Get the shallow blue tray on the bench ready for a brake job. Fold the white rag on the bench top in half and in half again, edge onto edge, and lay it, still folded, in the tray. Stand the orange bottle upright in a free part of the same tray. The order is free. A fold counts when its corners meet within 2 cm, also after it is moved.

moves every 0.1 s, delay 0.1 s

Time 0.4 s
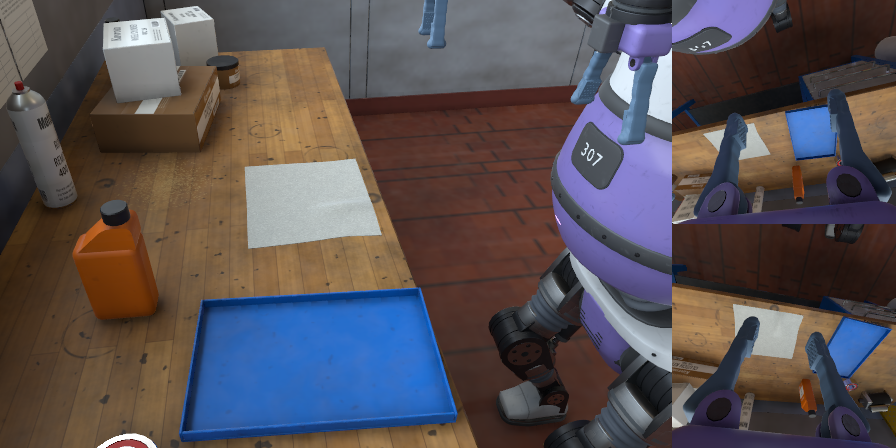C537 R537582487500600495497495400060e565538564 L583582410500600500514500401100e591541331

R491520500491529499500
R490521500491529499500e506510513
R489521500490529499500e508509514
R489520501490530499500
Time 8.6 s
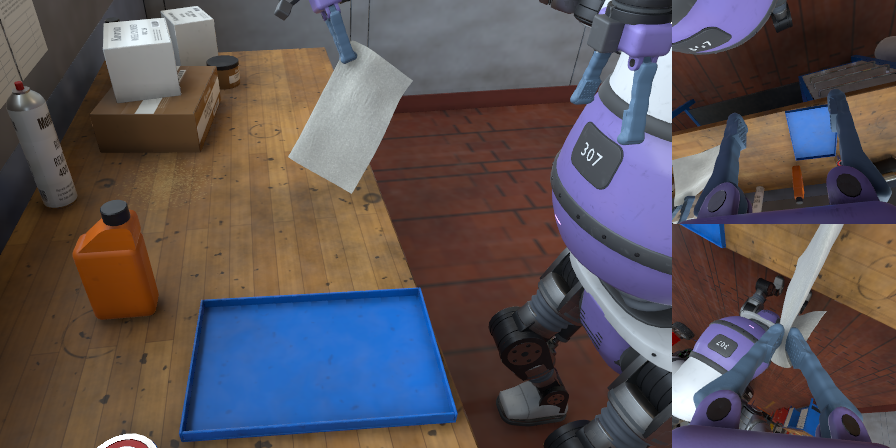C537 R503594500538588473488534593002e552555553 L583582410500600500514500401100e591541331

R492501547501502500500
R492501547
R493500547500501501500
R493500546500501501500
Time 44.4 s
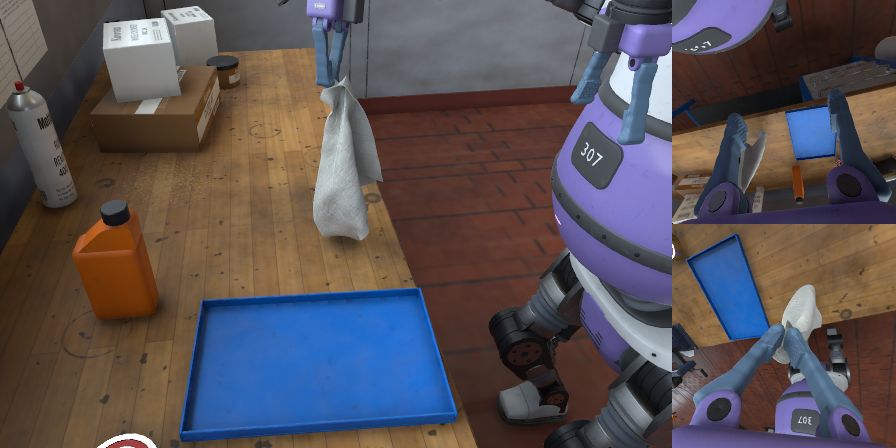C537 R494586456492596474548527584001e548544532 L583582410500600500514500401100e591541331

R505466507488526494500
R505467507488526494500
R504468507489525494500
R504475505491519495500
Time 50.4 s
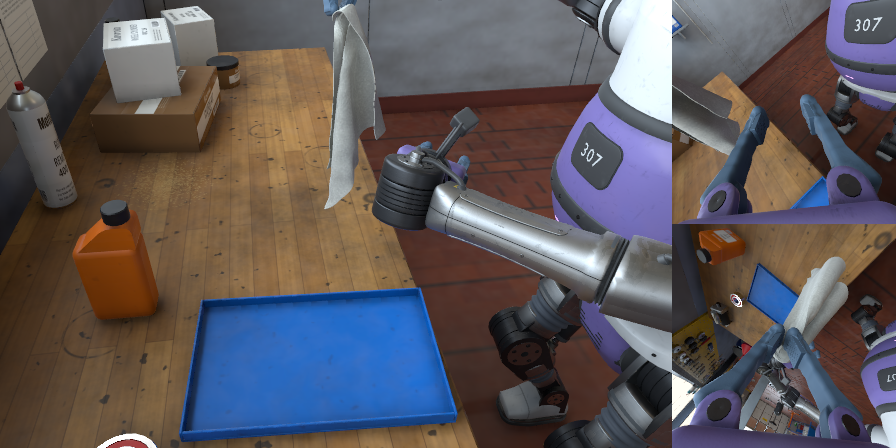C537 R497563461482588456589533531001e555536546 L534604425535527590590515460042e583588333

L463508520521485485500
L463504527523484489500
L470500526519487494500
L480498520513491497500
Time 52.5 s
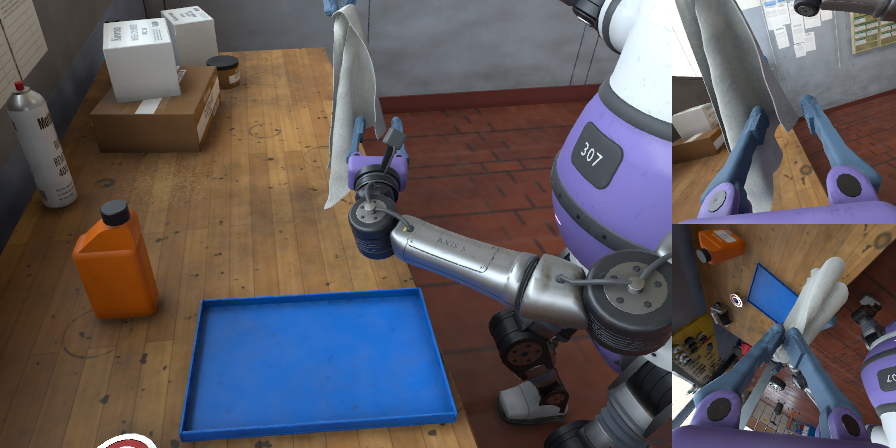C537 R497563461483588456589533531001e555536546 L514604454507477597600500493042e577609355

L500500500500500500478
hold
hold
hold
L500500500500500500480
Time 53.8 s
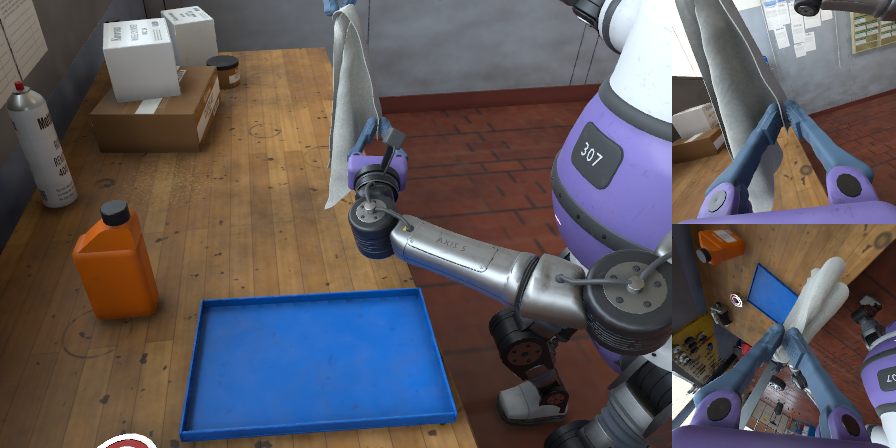C537 R497563461483588456589533531001e555536546 L514604454507477597600500493001e577609355

hold
hold
hold
hold
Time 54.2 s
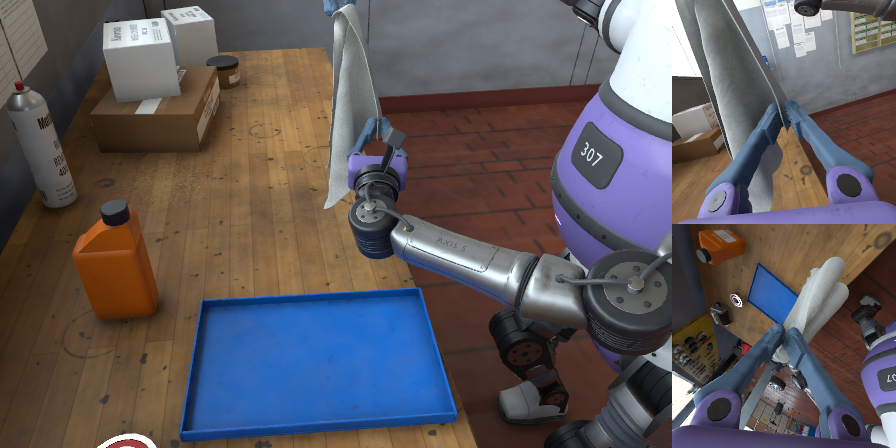C537 R497563461483588456589533531001e555536546 L514604454507477597600500493001e577609355

hold
hold
hold
hold
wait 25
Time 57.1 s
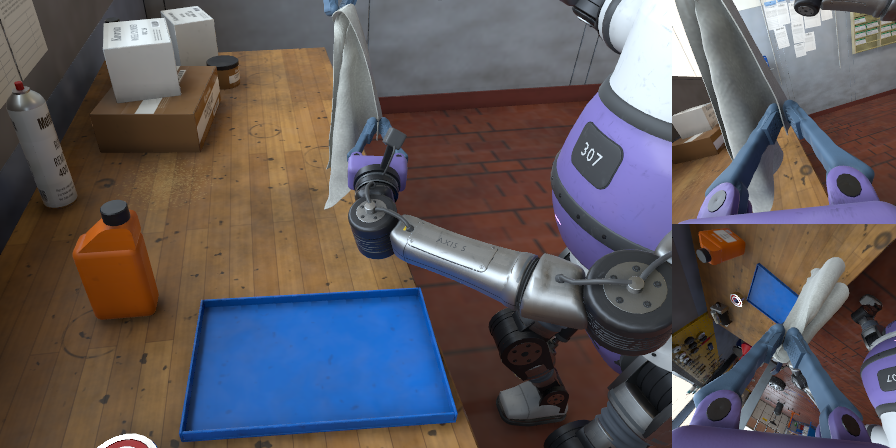C537 R497563461483588456589533531001e555536546 L514604454507477597600500493001e577609355

hold
hold
hold
hold
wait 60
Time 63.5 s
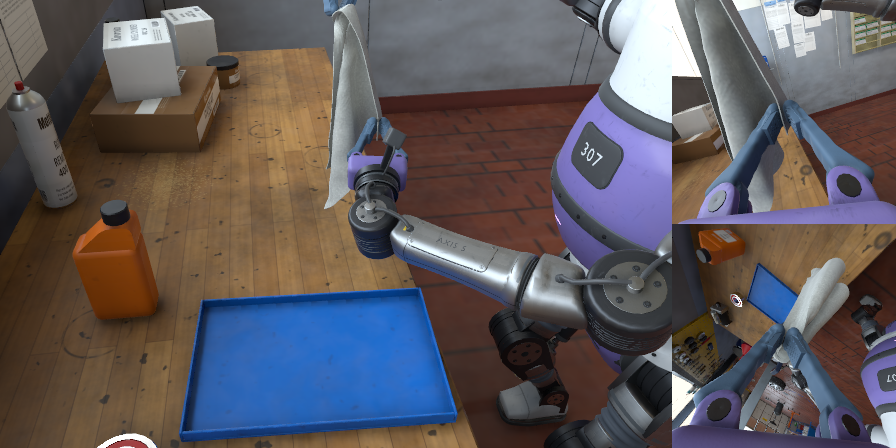C537 R497563461483588456589533531001e555536546 L514604454507477597600500493001e577609355

hold
hold
hold
hold
hold
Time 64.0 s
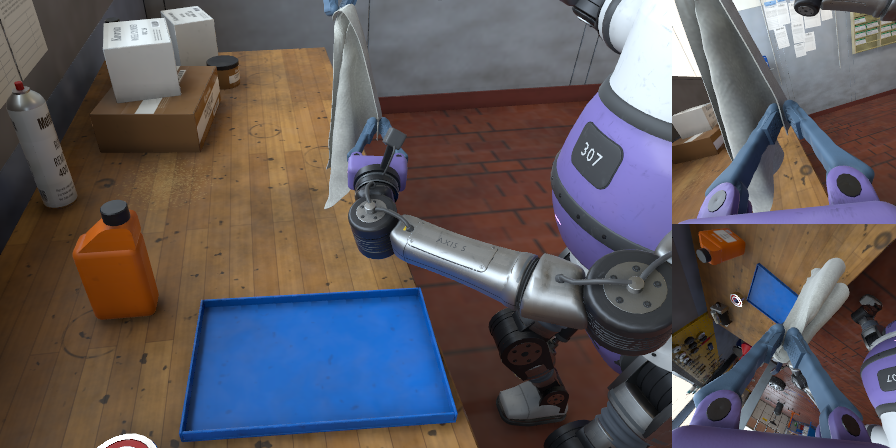C537 R497563461483588456589533531001e555536546 L514604454507477597600500493001e577609355

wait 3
R503502504501501500500 L502498499495499501500
R507505509501502500500 L505496497491498501500
R510506513502502499500 L507493496487498502500
R511508515503503499500 L508492495484497502500
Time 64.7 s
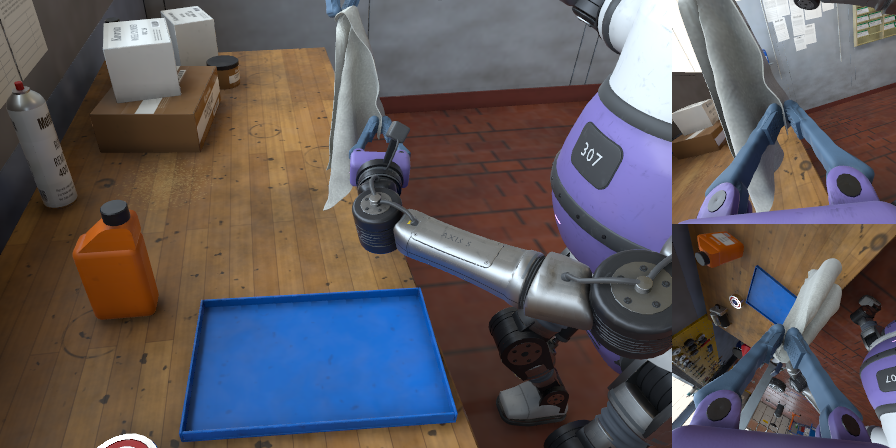C537 R499565464482589457590533529001e557536549 L516603453505486599600500495001e577603349

R512509517503503499500 L508491494482497502500
R513509517503503498500 L509491494482497502500
R513509517503503498500 L509491494482497502500
R512510516503503499500 L509491494482497502500
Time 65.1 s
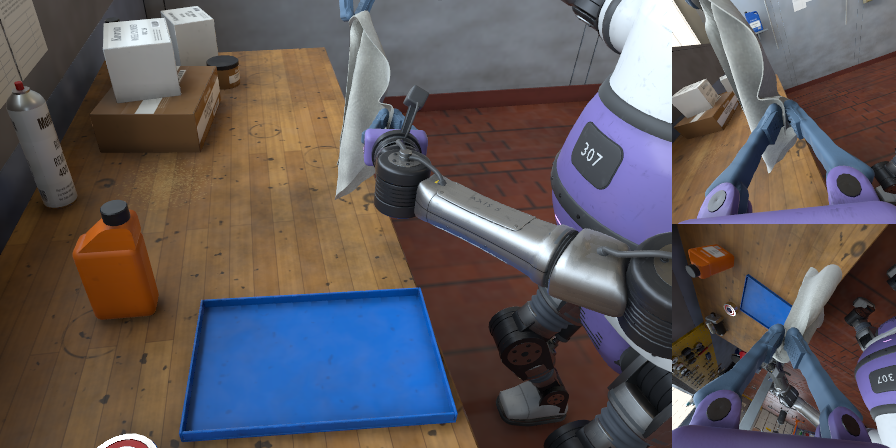C537 R504568470482590461592530527001e559537555 L519599451501510600600503499001e577591341

R512510516503503499500 L508491494482497502500
R513511516503503498500 L509492494482497502500
R514512515503503498500 L509493494482497502500
R514514514503503498500 L509494495482497502500e504445503
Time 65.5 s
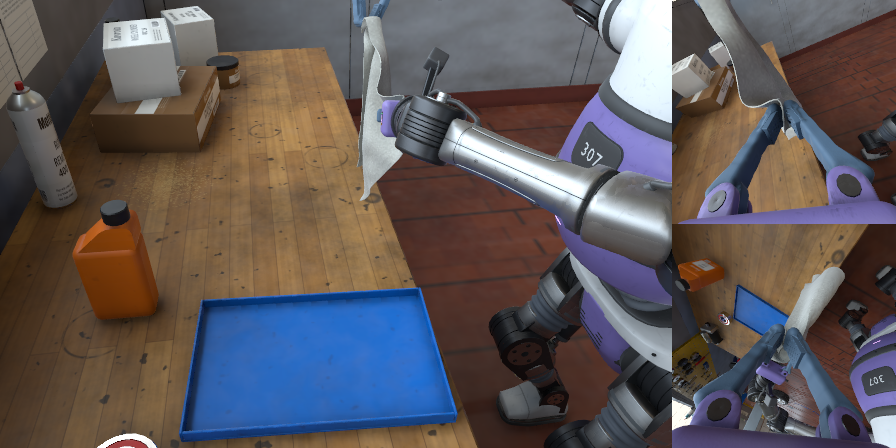C537 R510573477481592466593527523001e563538561 L523595448495536593600507503001e578571336

R514517513503503498500 L510495496482496501500e505446507
R515519512504503498500 L511496497482495501500
R516520510504503498500 L511497497482495501500
R516521509504503499500e507501508 L511498497482495500500
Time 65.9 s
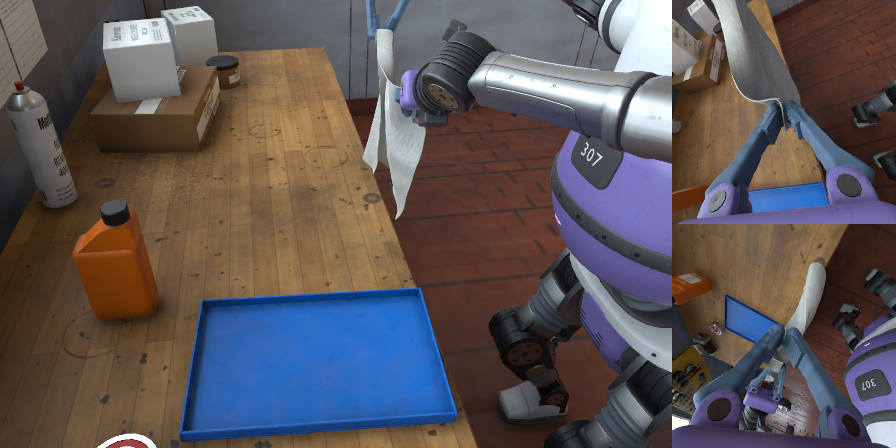C537 R516580483482594472595524520001e566540567 L527593446488560579599510507001e581548338

R516522509504503498500 L512498497482495500500
R517521509504503498500 L512498497482495501500
R517522509504503498500 L511498497482495500500
R516521509504503498500 L510498497483495500500
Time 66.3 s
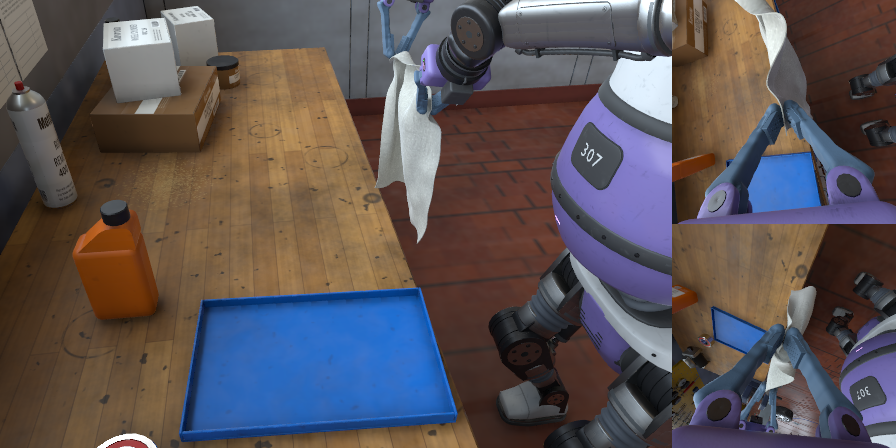C537 R524590487483596478596521517001e569541570 L532592445482579559598514511001e585528348

R512517507503503498500 L509499498487496500500
R508511505502502499500 L506499498491498500500e508481518
R504506502 L503499499495499500500e504489511
hold
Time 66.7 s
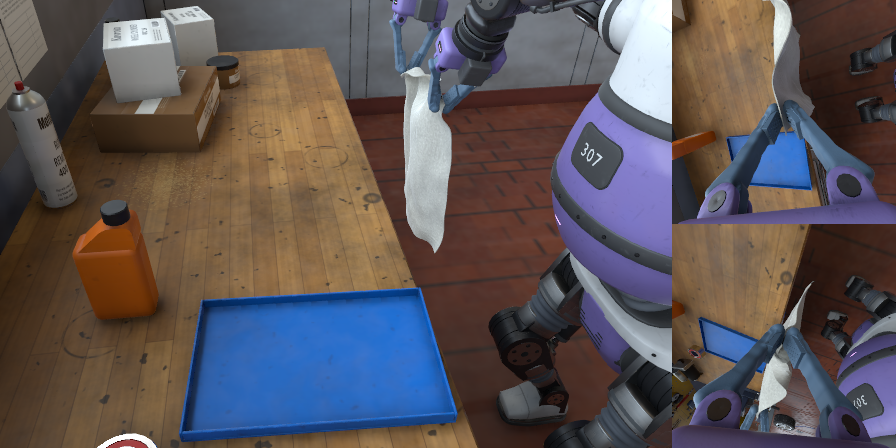C537 R529598490485597484597518514001e570543573 L536591443478589540597517514001e590515359

hold
hold
hold
hold
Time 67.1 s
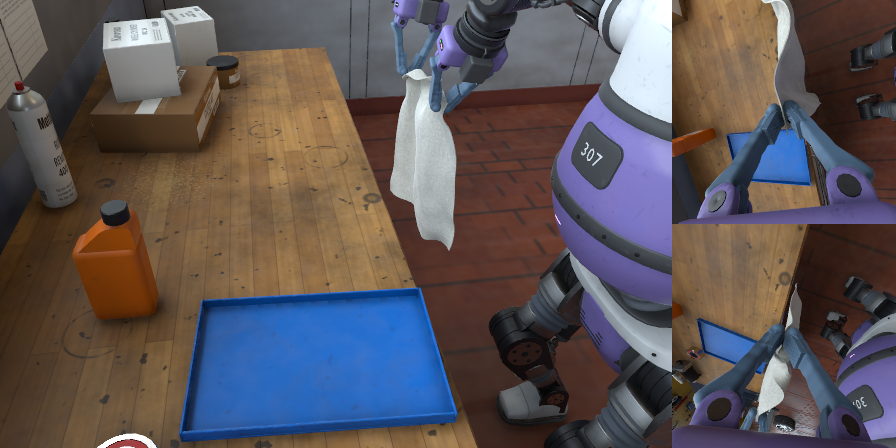C537 R529598490485597484597518514001e570543573 L536592443478589539597517514001e590515359

hold
hold
hold
hold
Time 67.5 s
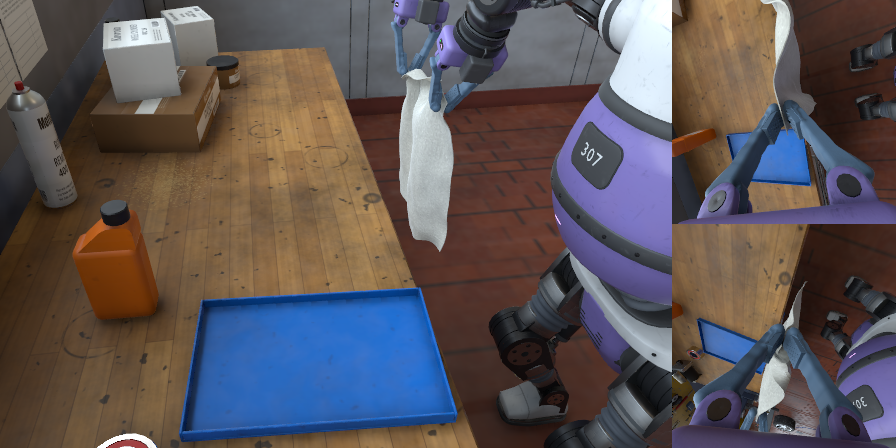C537 R529598490485597484597518514001e570543573 L536592443478589539597517514001e590515359

hold
hold
hold
hold
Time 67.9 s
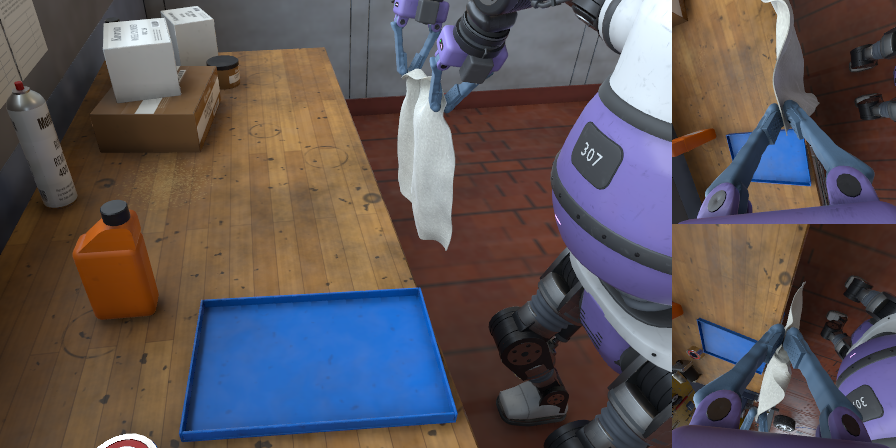C537 R529598490485597484597518514001e570543573 L536592443478589539597517514001e590515359

hold
hold
hold
hold
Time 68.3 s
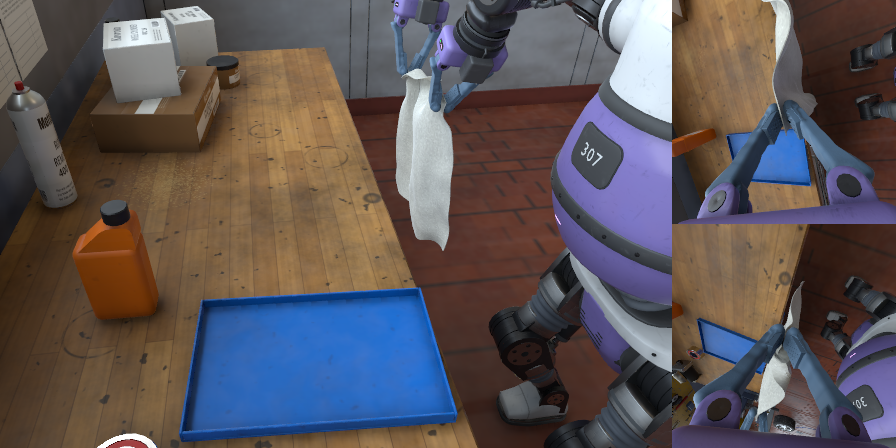C537 R529598490485597484597518514001e570543573 L536592443478589539597517514001e590515359

hold
hold
hold
hold
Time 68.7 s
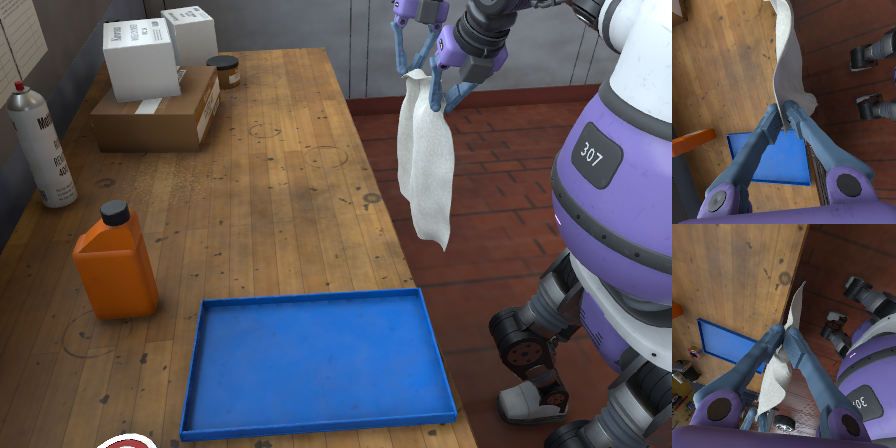C537 R529598490485597484597518514001e570543573 L536592443478589539597517514001e590515359

hold
hold
hold
hold
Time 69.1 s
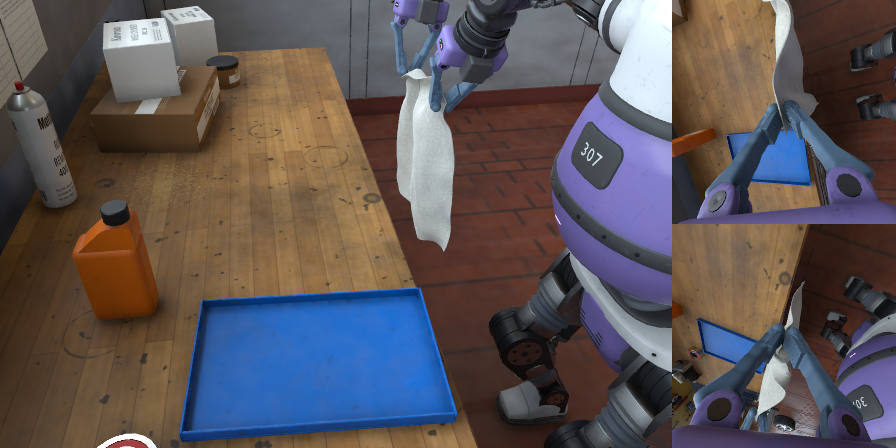C537 R529598490485597484597518514001e570543573 L536592443478589539597517514001e590515359

hold
hold
hold
hold
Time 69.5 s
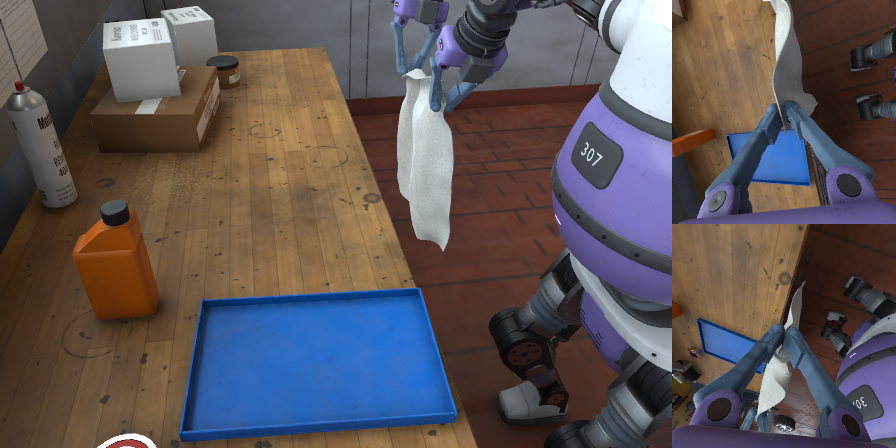C537 R529598490485597484597518514001e570543573 L536592443478589539597517514001e590515359

hold
hold
R499509503 L499511498
R496519506 L497523495
R487526506 L488530494500501501500
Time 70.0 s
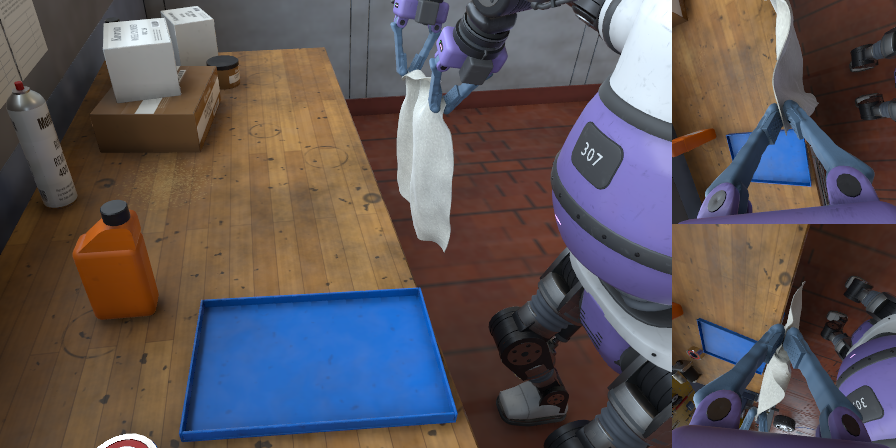C537 R529600491485597484597518514001e570545574 L536595443478590539597517514001e588516359

R478527505501500500500 L478532493499500503500
R469524500 L468527493498499504500
R462519496501501501500e482503481 L460521493497500505500
R461519494501501502500 L458520493497500505500
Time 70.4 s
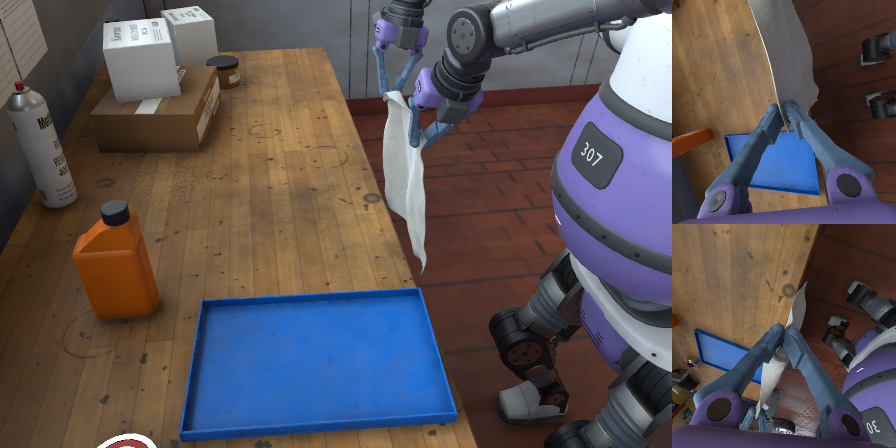C537 R518611492485598485598517514001e564549569 L525607440475589537597522514001e580524362

R461521494501500502500 L459522493498499505500e482518513
R462522495 L459523495498499505500
R463523495501500501500 L460524495498499504500
R464525494 L461526494498499504500
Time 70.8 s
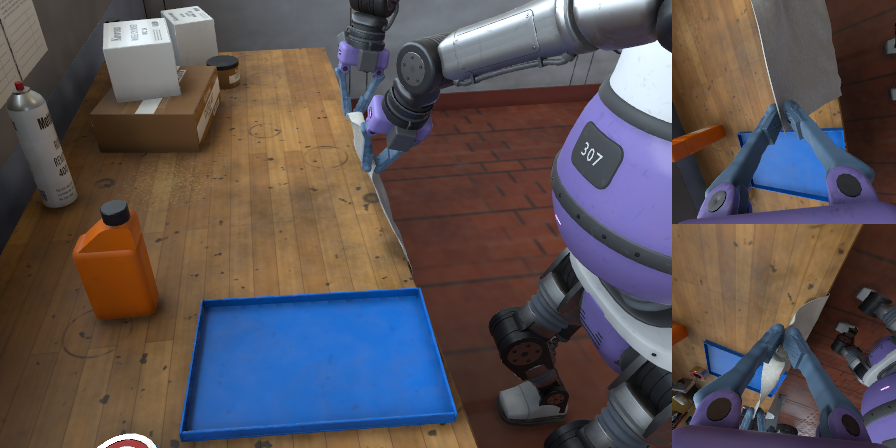C537 R503620490484598486597518514001e558552562 L509616438470589534595528513001e574531366

R465526494 L463527494498499504500
R466526495500501502500 L464528495498500504500e484537508
R466527495501501502500 L464529495498500504500e485540509
R467529495 L465531495498499504500
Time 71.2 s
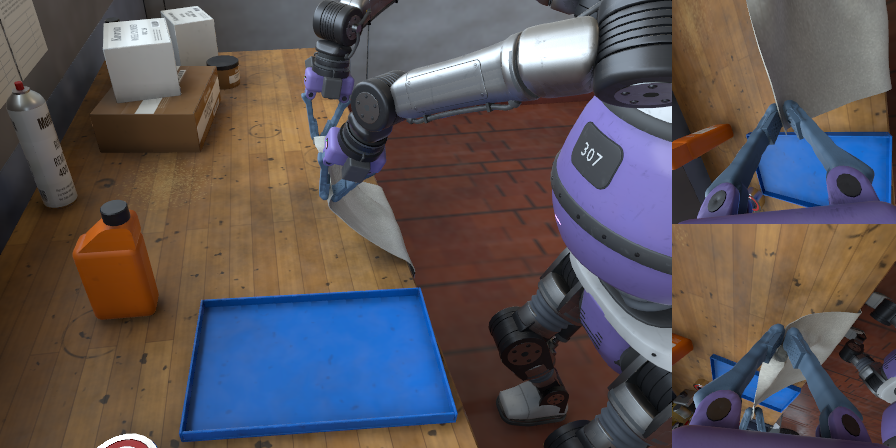C537 R487631488483598487597519514001e550559552 L492628435465588531594533513001e566546370

R468530495 L466531496498499504500
R470531495 L467533496498499504500
R471532495501500502500 L469535496498499505500
R473534496 L471536496498499506500
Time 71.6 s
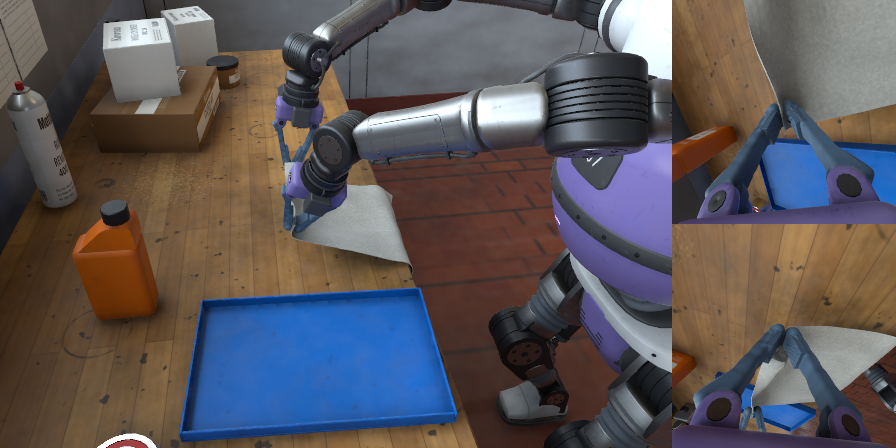C537 R471647486483598488597519514001e543572535 L475645433460587528592538512001e560569380

R476534496501501502500 L474536497497498506500
R482528497 L480530498497498505500
R488520498501500501500 L487520499498499505500
R494510499 L494509499
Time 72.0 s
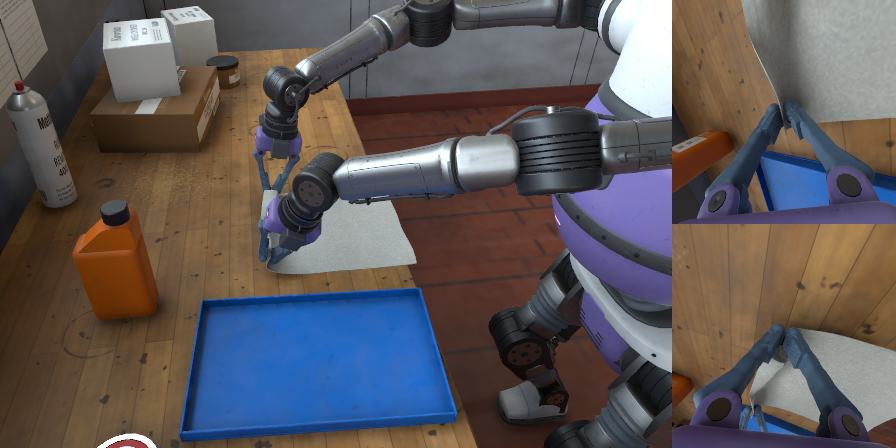C537 R462660485481598490597520514001e542584521 L465659432453585524588545513001e561585391

hold
hold
hold
hold
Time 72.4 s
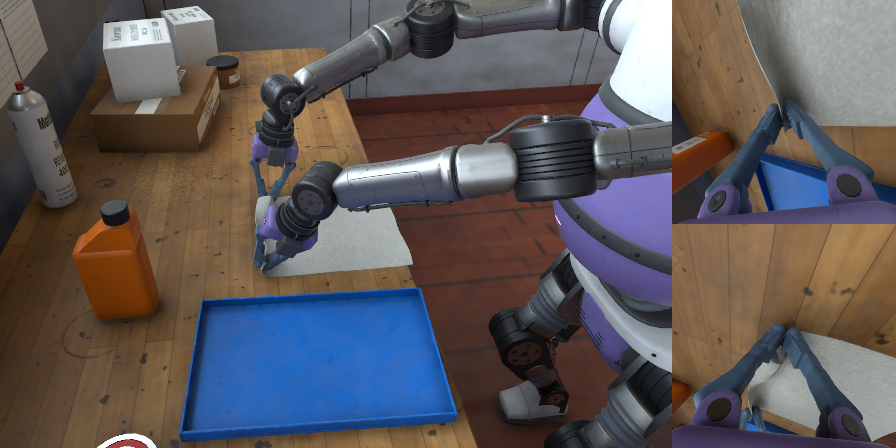C537 R461662484480598490597521514001e543585520 L464660431451584523587547513001e561586392

L500502500500500500500
R499500500500500501513 L498502500499500501513
R495499499499500503500 L493500499499500505500
R492498499499501505533 L489498499499500508531
R491497498499501505500 L487494498499500509500
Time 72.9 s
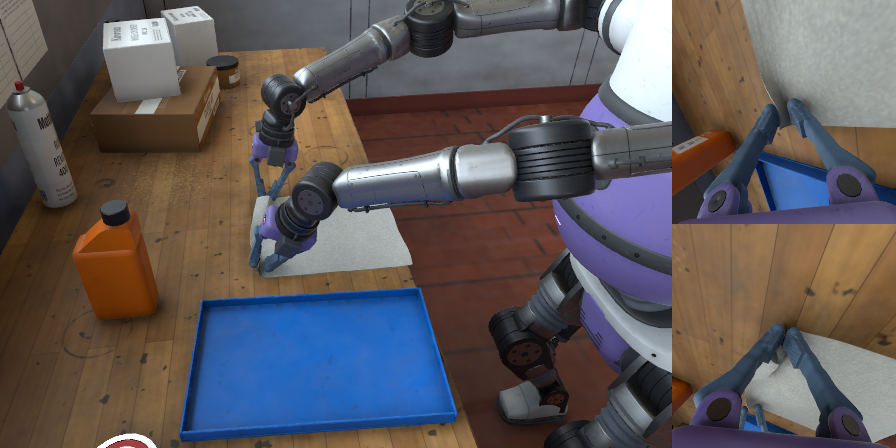C537 R460662484477597490596524514014e543584521 L462660431447582522585551512019e561586393

R490497498499500505529 L487496499499500509528e501506502
R489499498499499505500 L486497499499500509500e502508503
R491496499500500504512 L490495498499500507513e500502499
R497487500 L496488498e497488489
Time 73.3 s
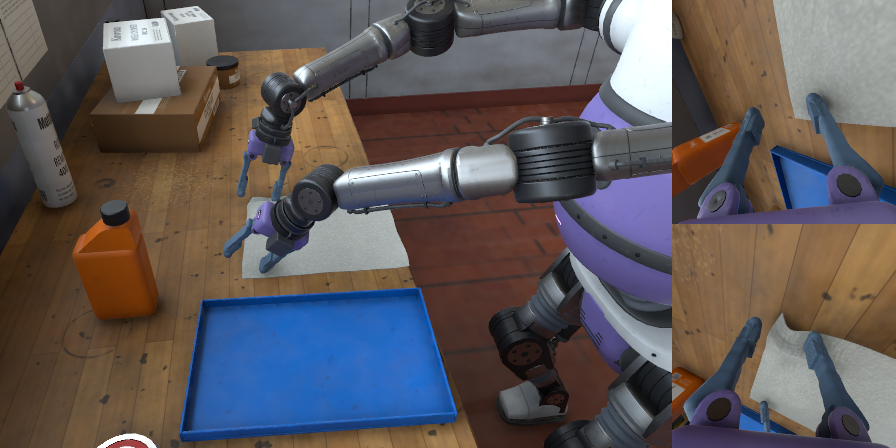C537 R456660483470595489594531513059e542584520 L457656431437575521577563511059e562587393

R506476500500500500500 L505478499500500500500e495473479
R516467502500500498500 L517468501500499494500
R524468502500500495500 L528469504500499488500
R529480501501500491500 L534482506500499482500
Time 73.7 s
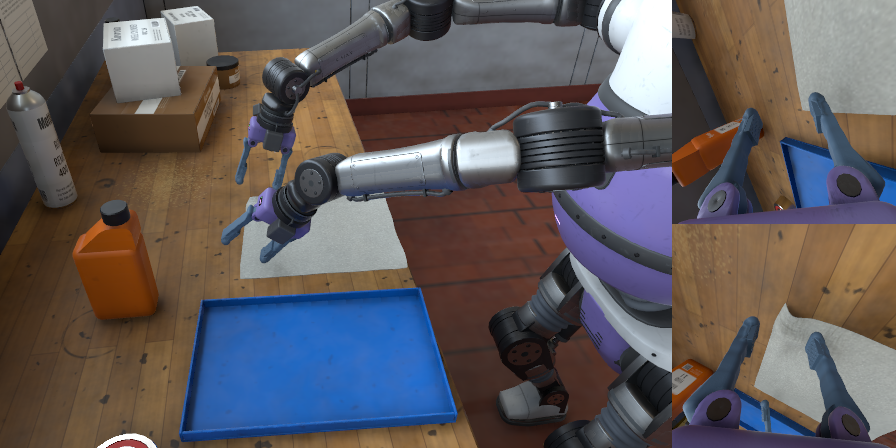C537 R459650483470595489594531513060e542576527 L459648430438576520579561511060e560577386

R532490500502500489500 L538493508501499478500
R532493500502500488500 L540498510501499476500
R532494501501500488500e502490508 L540497511501500476500
R533494500501500489500e501489507 L540497511501500476500
